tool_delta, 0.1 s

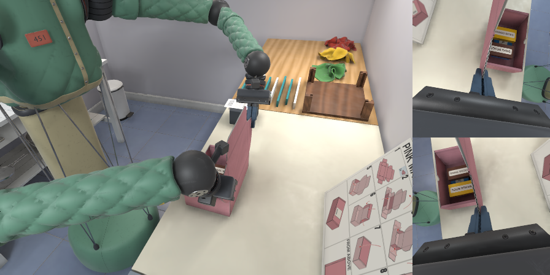R 7 534 462, 26 84 49, 93 -8 -36, 2. L 125 535 764, -14 84 -53, -93 8 36, 2. Base. Camera 699, -4 61 79, 100 6 0

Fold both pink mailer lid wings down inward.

R499500499500500501498 L500501500500500499498 B500500500
